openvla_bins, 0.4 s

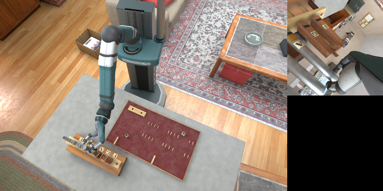R -284 255 846, -77 58 -28, 64 67 -38, 15, tips 15 26 124, 16 68 125, 6 44 74. Base. Camera 1154, -5 -45 -89

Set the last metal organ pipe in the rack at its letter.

128 128 127 167 186 105 42 128 128 128 128 128 128 128 128 128 128 128 128
